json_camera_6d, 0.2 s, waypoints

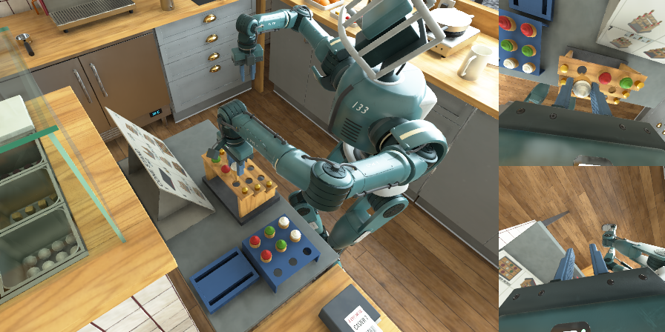R -7 -351 1261, 0 64 77, 95 -24 19, 29. L -40 4 962, 1 64 77, -62 -60 51, 32. Base. Camera 966, -1 -64 -77
{"right": {"position": [-0.007, -0.351, 1.261], "rotation": [-0.305, -0.730, 0.612, 0.952, -0.236, 0.193], "gripper": 0.029}, "left": {"position": [-0.040, 0.004, 0.962], "rotation": [-0.788, 0.477, -0.390, -0.616, -0.602, 0.508], "gripper": 0.032}, "base": [0.000, 0.000, 0.000]}

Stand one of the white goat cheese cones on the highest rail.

{"right": {"position": [-0.007, -0.351, 1.261], "rotation": [-0.305, -0.730, 0.612, 0.952, -0.236, 0.193], "gripper": 0.029}, "left": {"position": [-0.041, 0.023, 0.982], "rotation": [-0.788, 0.484, -0.382, -0.616, -0.597, 0.514], "gripper": 0.031}, "base": [0.000, 0.000, 0.000]}
